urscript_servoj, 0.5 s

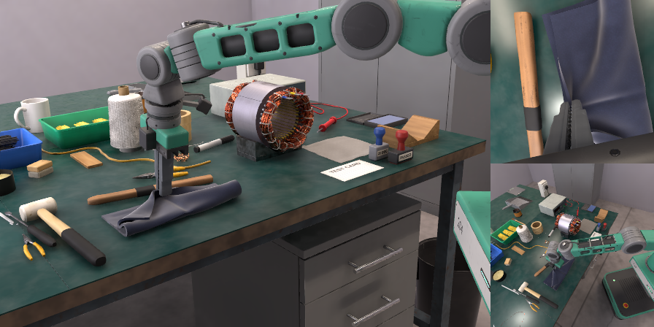R joints 11 51 20 35 14 64 111, 725 -182 795, 14 -14 -98, -69 70 -19, 3. Torso joints 414. Camera 382 785 1194, 17 -93 -33, -99 -16 -5
servoj([0.2006, 0.8824, 0.3561, 0.6118, 0.2415, 1.1144, 1.9378])
rq_move(249)
set_torso([0.414])

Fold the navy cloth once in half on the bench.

servoj([0.1998, 0.8925, 0.3516, 0.6050, 0.2498, 1.1093, 1.9309])
rq_move(255)
